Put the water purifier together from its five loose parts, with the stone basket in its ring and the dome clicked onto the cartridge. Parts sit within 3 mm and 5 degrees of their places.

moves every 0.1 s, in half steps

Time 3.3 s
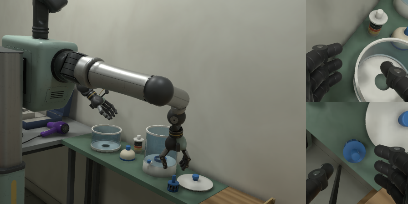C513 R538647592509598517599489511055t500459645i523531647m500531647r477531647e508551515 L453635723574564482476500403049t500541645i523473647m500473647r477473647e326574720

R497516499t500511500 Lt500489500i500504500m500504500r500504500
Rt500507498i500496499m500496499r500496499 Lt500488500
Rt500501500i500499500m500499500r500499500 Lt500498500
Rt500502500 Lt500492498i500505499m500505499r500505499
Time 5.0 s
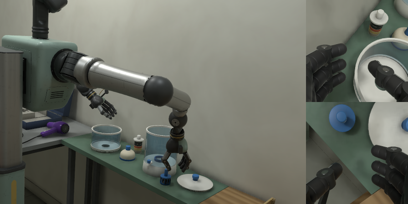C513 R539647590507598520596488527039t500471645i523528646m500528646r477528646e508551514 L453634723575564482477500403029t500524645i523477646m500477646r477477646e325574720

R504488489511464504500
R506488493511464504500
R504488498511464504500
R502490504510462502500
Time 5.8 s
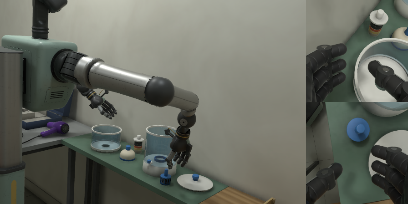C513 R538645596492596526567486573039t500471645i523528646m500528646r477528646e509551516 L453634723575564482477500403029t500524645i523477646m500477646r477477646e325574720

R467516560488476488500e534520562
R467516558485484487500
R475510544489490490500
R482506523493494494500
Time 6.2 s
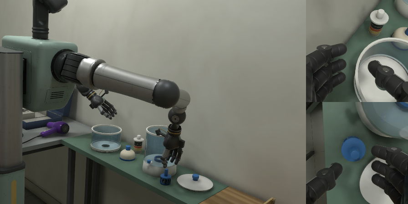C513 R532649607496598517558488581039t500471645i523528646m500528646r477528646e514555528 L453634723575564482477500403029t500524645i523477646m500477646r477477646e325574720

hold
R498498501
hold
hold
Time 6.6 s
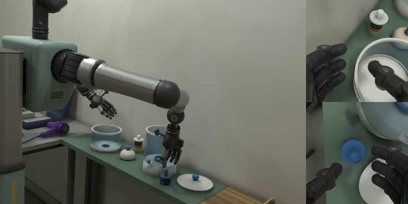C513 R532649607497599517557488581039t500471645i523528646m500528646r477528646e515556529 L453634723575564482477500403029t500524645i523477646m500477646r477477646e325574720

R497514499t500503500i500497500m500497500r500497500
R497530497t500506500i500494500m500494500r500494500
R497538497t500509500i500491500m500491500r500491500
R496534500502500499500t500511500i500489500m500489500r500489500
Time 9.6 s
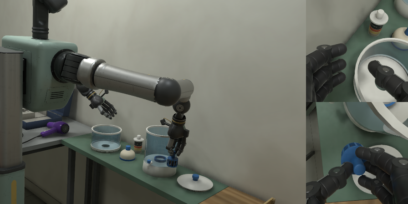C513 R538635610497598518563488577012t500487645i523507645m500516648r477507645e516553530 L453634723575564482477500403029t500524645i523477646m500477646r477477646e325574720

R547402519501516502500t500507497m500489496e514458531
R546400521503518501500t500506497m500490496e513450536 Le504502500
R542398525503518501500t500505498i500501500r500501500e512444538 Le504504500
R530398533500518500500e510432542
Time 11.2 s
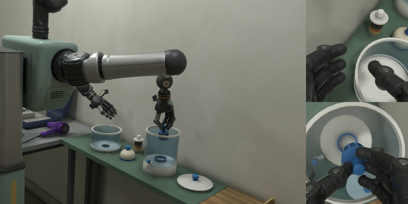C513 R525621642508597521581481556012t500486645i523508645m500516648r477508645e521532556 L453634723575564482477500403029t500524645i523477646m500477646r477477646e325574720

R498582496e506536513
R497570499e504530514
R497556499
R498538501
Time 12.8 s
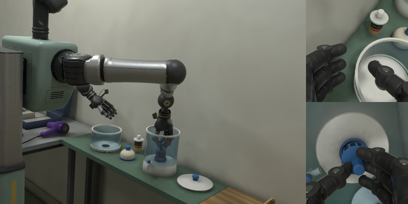C513 R524642642500598518582489557012t500486645i523508645m500516648r477508645e522541561 L452634723575564482477500403029t500524645i523477646m500477646r477477646e325574720

R499506498499500503500
R497508499
R497510499
R499510498
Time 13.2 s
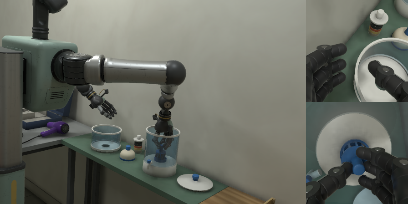C513 R524644642499598518582491557012t500486645i523508645m500516647r477508645e522542563 L452634723575564482477500403029t500524645i523477646m500477646r477477646e325574720

R498512496
R499514498
hold
R499502498
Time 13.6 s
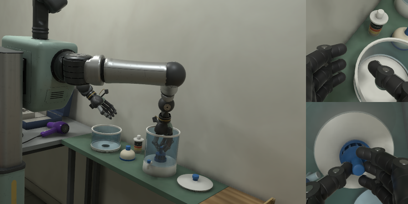C513 R524646642499598518582491557012t500486645i523508645m500515647r477508645e522543563 L452634723575564482477500403029t500524645i523477646m500477646r477477646e325574720

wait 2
Rt500505498m500492497
R499500498t500502499m500497499
Rt500499500m500501500
Ri500501500r500501500
Rt500499500i500502500m500501500r500502500
Rt500499500i500502500m500501500r500502500
Rt500497500i500504500m500503500r500504500
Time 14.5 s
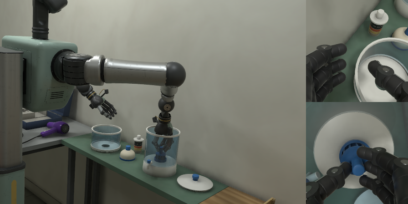C513 R524646642499598518582491557016t500484645i523509645m500517647r477509645e522543563 L452634723575564482477500403029t500524645i523477646m500477646r477477646e325574720

Rt500493500i500508501m500506500r500508501
Rt500490499i500512501m500508499r500512501
Ri500511501m500505499r500511501
Rt500496500i500507501m500502500r500507501
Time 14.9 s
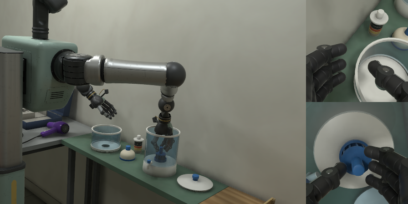C513 R524646642499598518582491557031t500476645i523520646m500524647r477520646e522543563 L452634723575564482477500403029t500524645i523477646m500477646r477477646e325574720

hold
hold
R498498496i500501500m500499500r500501500
hold
hold
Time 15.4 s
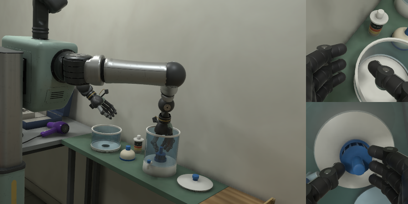C513 R524646641499598518582491557032t500475645i523524646m500524647r477524646e522543563 L452634723575564482477500403029t500524645i523477646m500477646r477477646e325574720

hold
R499476498 L501518497t500497500i500503500m500503500r500503500
R499450498e499474494 L500538496t500495500i500504500m500504500r500504500
R499422498e498462490 L499552494i500504500m500504500r500504500
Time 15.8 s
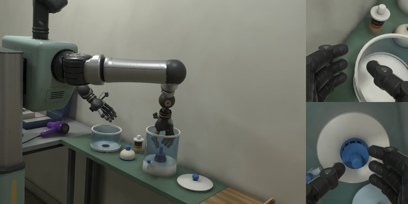C513 R524639641499598518582491557032t500475645i523524646m500524647r477524646e522541561 L453640723574564482477500403023t500522645i523480646m500480646r477480646e326576719

R498404496e496458491 L500552496t500495500i500504500m500504500r500504500
R498392496e495456489 L500554496500502500500t500496500i500504500m500504500r500504500
R501390493503502501500e493456479 L499548498t500496500i500504500m500504500r500504500
R511400475509510505500 L498536496t500496500i500504500m500504500r500504500
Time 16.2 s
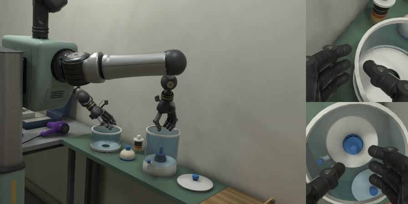C513 R525617640499598520583490555032t500475645i523524646m500524647r477524646e521531556 L453651722574564481476500403014t500517645i523485646m500485646r477485646e329581718

R519410454517516508500 L497524499t500496500i500504500m500504500r500504500
R524428441525520511500 L499510498t500496500i500505500m500505500r500505500
R527446438527522512500 Lt500496500i500505500m500505500r500505500
R529452437529524511500 Lt500496500i500505500m500505500r500505500
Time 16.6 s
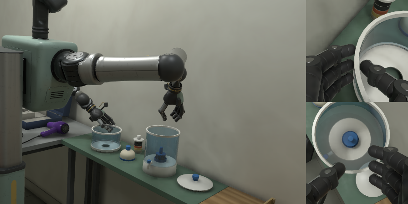C513 R531602629496592538591488540032t500475645i523524646m500524647r477524646e517533534 L453653722574564481476500403004t500513645i523490647m500490647r477490647e329582717

R527454438529524511500 Lt500496500i500505500m500505500r500505500
R526452440527524512500 Lt500496500i500499500m500505500r500505500
R524452441526522510500 Lt500496500i500499500m500504500r500504500
R526452440527524512500 Lt500496498i500504499m500503499r500502499
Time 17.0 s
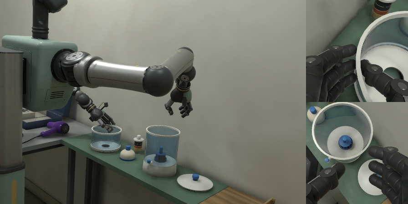C513 R537591616497582557597489520032t500475645i523524646m500524647r477524646e507542513 L453653722574564481476500403000t500510645i523490647m500493647r477494647e329582717

R526454439529524511500 Lt500485492i500511496m500509495r500507496
R524454441528522509500 Lt500475484i500516493m500515492r500513493
R524454441526522510500 Lt500473482i500516492m500516491r500514492
R521458447524520509500e461538465 Lt500473483m500516492r500514493
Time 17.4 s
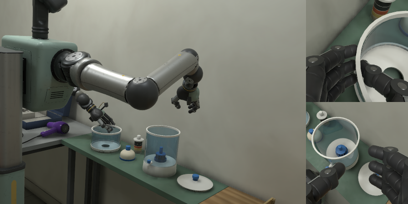C513 R543582604503568573600495501032t500475645i523524646m500524647r477524646e495551499 L453654722574564481476500403000t500508644i523493646m500494646r477496645e329582717

R518462455521518508500
R512470468516514506500 L498490501498500501500
R507480477511510504500 L499480503495500502500
R503488488 L499462503489500505500
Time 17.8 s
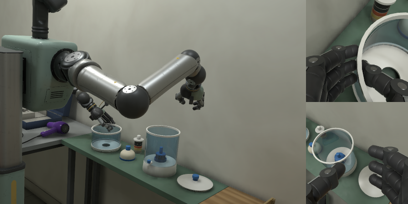C513 R546576597507560579600500491032t500475645i523524646m500524647r477524646e489557494 L453651722573565480476497403000t500508644i523495645m500494646r477494646e330582718

R500494496503502501500 L498450501484500507500
R497498499 L498450501485500506500i500512495r500517492e510474513
L497464499489500505500e509480511
L497478499492500501500
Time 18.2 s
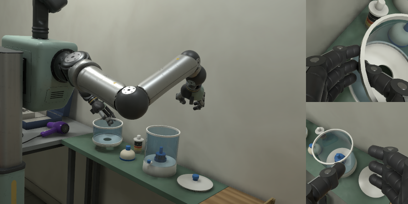C513 R546576597507560580600500491032t500475645i523524646m500524647r477524646e488557494 L453642722571566474477487404000t500508644i523496645m500494646r477494646e331577720

L496492500
hold
L497498499498500501500
L497498499
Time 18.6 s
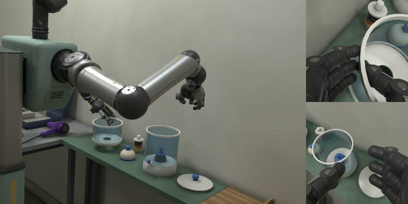C513 R546576597507560580600500491032t500475645i523524646m500524647r477524646e488557494 L453642722571566473477486404000t500508644i523496645m500494646r477494646e331577720

hold
L499494498
L508480494
L520460487498500501500i500510495r500518491
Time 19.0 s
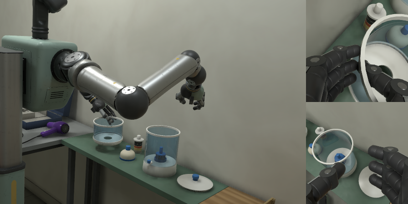C513 R546576597507560580600500491032t500475645i523524646m500524647r477524646e488557494 L455640721570566473477486404000t500508644i523496645m500494646r477494646e332576720

L535436480496500502500
R497498499 L543420474
L549410472496500502500
L553408470e554470513
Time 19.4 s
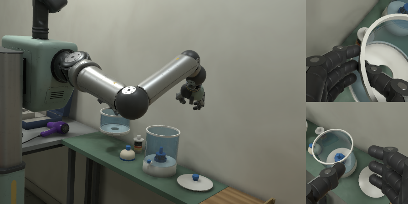C513 R546576597507560580600500491032t500475645i523524646m500524647r477524646e488557494 L465623716570566472477484404000t500508644i523496645m500494646r477494646e339573723

L553406470496500500500e556466513
L554408470494500501500e561466510
L556414464e568472505
L562422457496500502500e583496494
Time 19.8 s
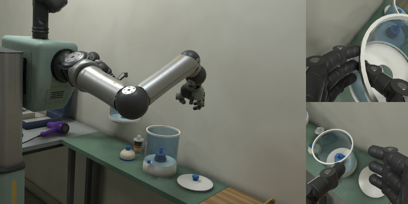C513 R546576597507560580600500491032t500475645i523524646m500524647r477524646e488557494 L478604709569566471477482404000t500508644i523496645m500494646r477494646e352566725

L568440446e598528479
L571462434e607544466
L574478429e604540459
L576488423e600530454
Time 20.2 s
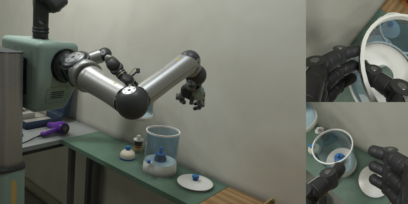C513 R546576597507560580600500491032t500475645i523524646m500524647r477524646e488557494 L495597694569566470477481405000t500508644i523496645m500494646r477494646e374573718

L576492423e593518453
L576492423e587506453
L573492422e582496453
L572492425
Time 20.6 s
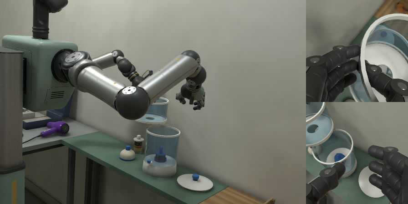C513 R546576597507560580600500491032t500475645i523524646m500524647r477524646e488557494 L512596678569566470477481405000t500508644i523496645m500494646r477494646e392575708

L568494431
L558496438i500509496
L546500451e553502451
L535506461e542514451
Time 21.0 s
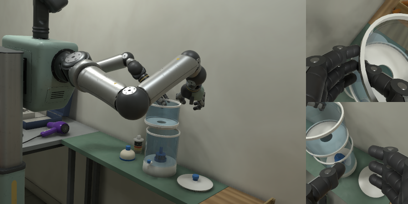C513 R546576597507560580600500491032t500475645i523524646m500524647r477524646e488557494 L525596665569566471477481404000t500508644i523496646m500494646r477494646e405573698

L518516477e524518465
L504516489e510520478
L497510499
L496500500
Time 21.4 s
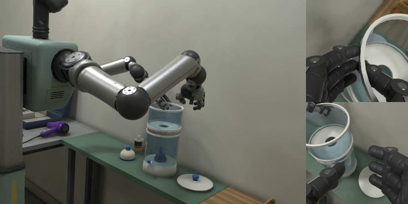C513 R546576597507560580600500491032t500475645i523524646m500524647r477524646e488557494 L527599663569566471477482404000t500508644i523496646m500494646r477494646e408577693

L496496500498500501500
hold
hold
hold
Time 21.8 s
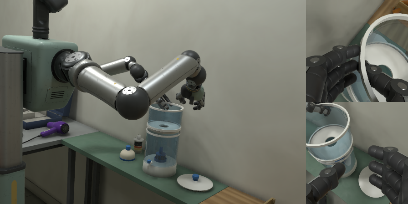C513 R546576597507560580600500491032t500475645i523524646m500524647r477524646e488557494 L527599663569567471477481404000t500508644i523496646m500494646r477494646e408577693

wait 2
L494496501
hold
Lr500519490
hold
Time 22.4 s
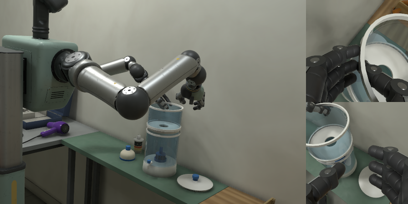C513 R546576597507560580600500491032t500475645i523524646m500524647r477524646e488557494 L527599663569566471477481404000t500508644i523496646m500494646r477494646e408577693

hold
L495494498502500499500
L494492496505500498500
L494492496505500498500
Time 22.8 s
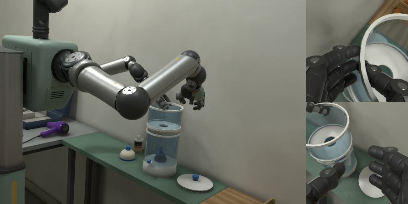C513 R546576597507560580600500491032t500475645i523524646m500524647r477524646e488557494 L527598663569567472477484404000t500508644i523496646m500494646r477494646e408577694

L494496496503500497500
L495500498503500497500
L496506500502500499500
L497510499
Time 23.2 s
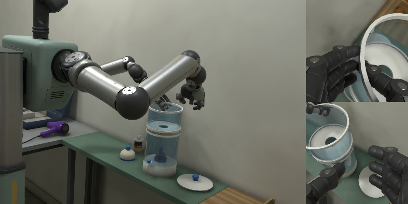C513 R546576597507560580600500491032t500475645i523524646m500524647r477524646e488557494 L526599662570566474477487404000t500508644i523496646m500494646r477494646e407578694

L497512499e503514488
L496510502496500500500e503518486
L495510502492500501500e501514488
L495510504492500501500e500510491
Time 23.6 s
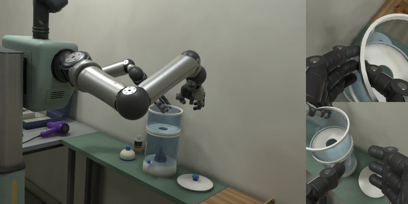C513 R546576597507560580600500491032t500475645i523524646m500524647r477524646e488557494 L527602663570566473477485404000t500508644i523496646m500494646r477494646e407581692

L497510503494500501500
L496504502496500500500
hold
hold
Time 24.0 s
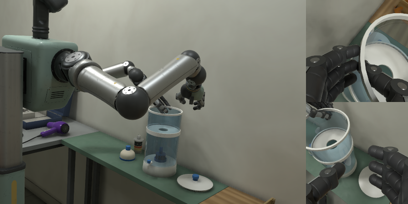C513 R546576597507560580600500491032t500475645i523524646m500524647r477524646e488557494 L527604663570566471477482404000t500508644i523496646m500494646r477494646e407583691

L497498499500500500500t500479488i500506497m500512494r500514493
Lt500493497i500502499m500504498r500505498
Lt500501500i500499500m500499500r500499500
hold
Li500499500m500499500r500499500
Lt500500499i500499500
Lt500502500i500497500m500497500r500497500
Lt500507500i500492500m500492500r500492500
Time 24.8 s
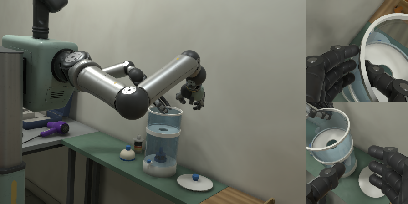C513 R546576597507560580600500491032t500475645i523524646m500524647r477524646e488557494 L527604663570566471477482404003t500512644i523492646m500491646r477491646e407582691

Lt500512500i500488501m500489500r500487500
Li500488501m500490500
Lt500506500r500494500
hold
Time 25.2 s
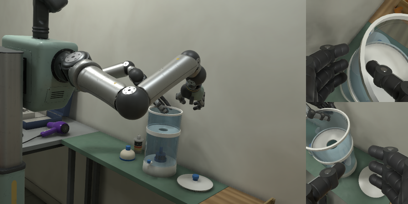C513 R546576597507560580600500491032t500475645i523524646m500524647r477524646e488557494 L527604663570566471477482404023t500522645i523480647m500480646r477479646e407582691

R494500501499498498500t500499500i500501500m500501500r500501500 L496494502
R483512501498494496500t500495500i500505500m500505500r500505500 L492476501
R470528502499488492500t500492500i500508500m500508500r500508500 L488454503
R456546504499480487500t500492500i500508500m500508500r500508500 L484428503
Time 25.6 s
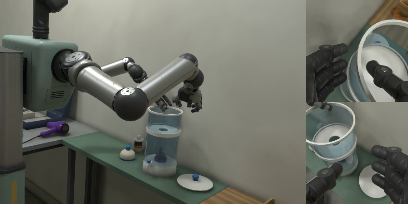C513 R542581598505560580600496497042t500470645i523529647m500529647r477529647e487558493 L525598664570566471477482404024t500522645i523479647m500479646r477479646e407580692

R446560506497474484500 L476416506
R438568508496470482500e480514489 L452434521502500499500
R435570507496470482500e483518492 L428470540503500497500
R436570508496468480500 L417506554503500497500
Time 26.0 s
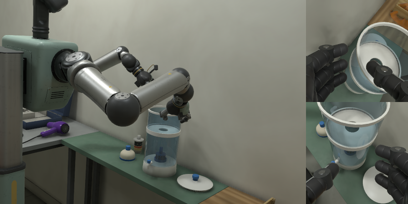C513 R529596599496562578596482520050t500466645i523533647m500533647r477533647e482561490 L514587669571565472477484404024t500522645i523479647m500479646r477479646e404578697

R436568508496468480500 L414530557504500498500e426542541
R438568508496470480500 L413540556504500498500e414536544
R439568505496470482500 L414540553505502496500e402526550
R439568505496468482500 L416538552505502496500e392512554
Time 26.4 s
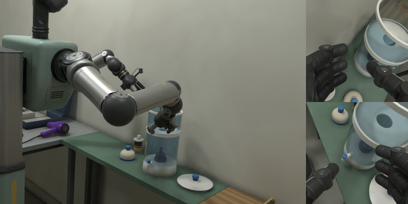C513 R516611601487566574586470542050t500466645i523533647m500533647r477533647e479562489 L496595682572564474477488404024t500522645i523479647m500479646r477479646e385586707

R440566509496468480500 L414540553503500497500e391506545
R440564513496470480500 L413540556503500497500
R444562516496470480500 L413540556504500498500
R448558521493470479500 L415540555504500498500
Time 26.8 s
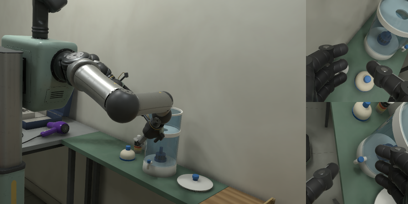C513 R503625604481570568568459561050t500466645i523533647m500533647r477533647e482559490 L478604694574563476477491403024t500522645i523479647m500479646r477479646e361589714

R450554526493470479500e550468530 L415540555505502496500
R453548532493470479500e562460543 L415540555505502496500
R452544536493470479500e573460557 L415538555503500497500e405516487
R458540543493470479500 L413540556503500497500
